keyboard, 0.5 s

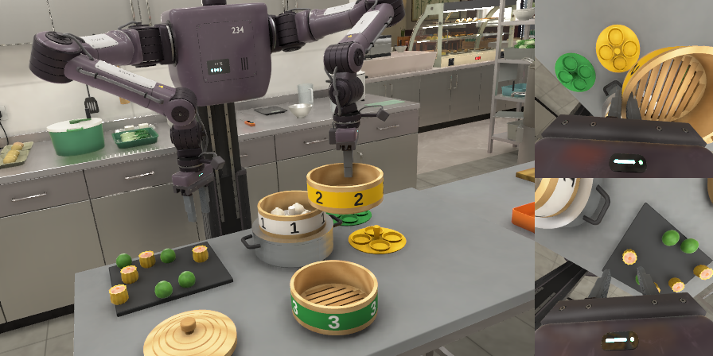R -215 441 1041, 0 100 0, -46 0 -89, 48. L 179 373 1072, 1 100 0, -26 0 -97, 7. Base. Camera 584, -3 33 94, 100 8 0

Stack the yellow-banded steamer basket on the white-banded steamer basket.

R> a75 f31 s19 L> a84 f2 w57 e18 x7
